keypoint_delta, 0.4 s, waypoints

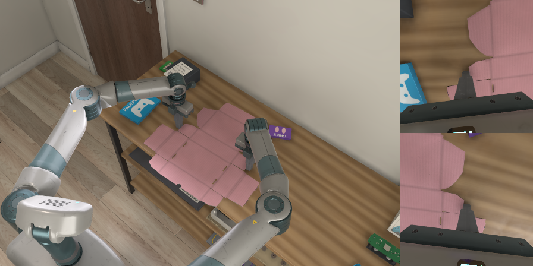R 187 1346 803, 1 100 0, 80 -1 -60, 0. L -102 1349 1017, -1 100 1, 81 1 -59, 0. Base. Camera 1362, -1 81 59, 100 1 0

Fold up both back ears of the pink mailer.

R490468507499499500499499500 L510467492501500500501501500 B500500500
